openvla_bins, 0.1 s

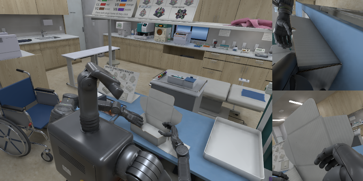R 175 252 1057, -69 -8 72, 55 -70 45, 44, tips 15 17 124, 21 76 126, 4 76 126, -12 77 122, -26 79 109. L 11 248 1194, 41 41 82, -77 -34 55, 31, tips 15 -28 125, 21 -76 125, 4 -73 126, -13 -68 121, -27 -68 109. Base. Camera 788, 4 -89 -45

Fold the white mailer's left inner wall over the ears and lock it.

128 128 128 128 128 128 117 128 128 128 128 128 128 128 128 128 128 128 128 128 128 128 130 127 128 128 128 128 72 128 128 128 128 128 128 128 128 128 128 129 128 128 129 128 128 128 128
